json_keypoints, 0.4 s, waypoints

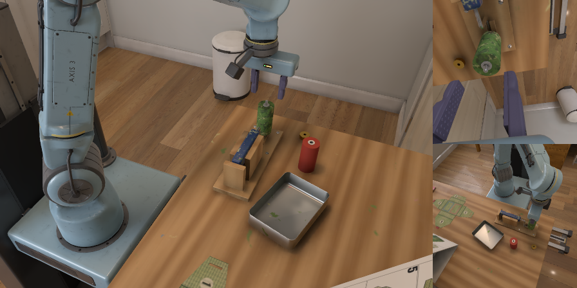R 350 295 963, -1 0 -100, -100 0 1, 48. Camera 559 -365 1419, -32 67 -67, 91 42 -1
{"arm": {"points": [350.6, 295.0, 1082.6, 383.7, 294.7, 962.3, 315.5, 294.4, 962.9]}}

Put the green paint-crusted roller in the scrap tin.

{"arm": {"points": [354.7, 293.8, 1026.9, 387.9, 293.6, 906.6, 319.7, 293.3, 907.2]}}
